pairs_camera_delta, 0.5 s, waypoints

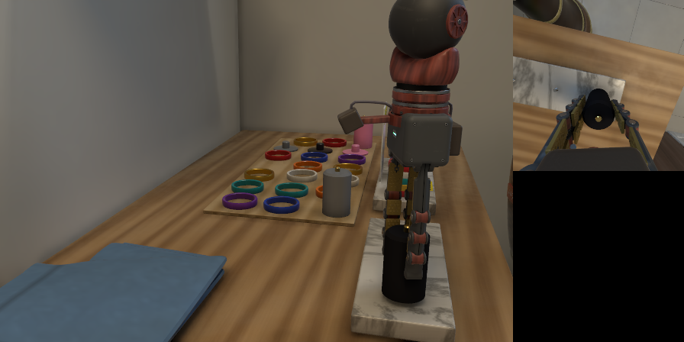R 189 101 665, 0 96 27, -2 27 -96, 52. Base. Camera 372, -1 -96 -27

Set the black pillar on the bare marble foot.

position x=+1 y=+3 z=+1 rotation rx=+0.3 ry=+52.7 rz=+14.5 grip=-8 | base forward=+0 left=+0 turn_left=+0.0
